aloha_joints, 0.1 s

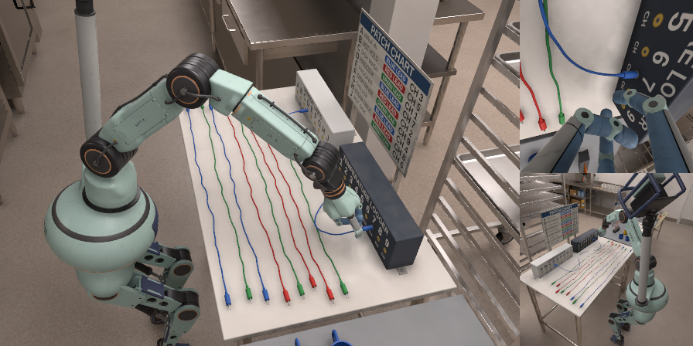R joints 32 32 82 17 33 -21, 567 -339 89, 40 -16 -90, 84 -33 43, 28, tips 0 28 102, 17 9 146, -17 9 147. Torso joints 222. Base. Camera 131 -1050 1037, 18 71 -68, 97 -24 0
[0.562, 0.554, 1.430, 0.294, 0.584, -0.371, 0.20, 0.000, 0.028, 0.102, 0.017, 0.009, 0.146, -0.017, 0.009, 0.147, 0.222, 0.000, 0.000, 0.000]

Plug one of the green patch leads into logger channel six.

[0.558, 0.551, 1.439, 0.165, 0.561, -0.112, 0.20, 0.000, 0.028, 0.102, 0.016, 0.009, 0.146, -0.016, 0.009, 0.147, 0.222, 0.000, 0.000, 0.000]
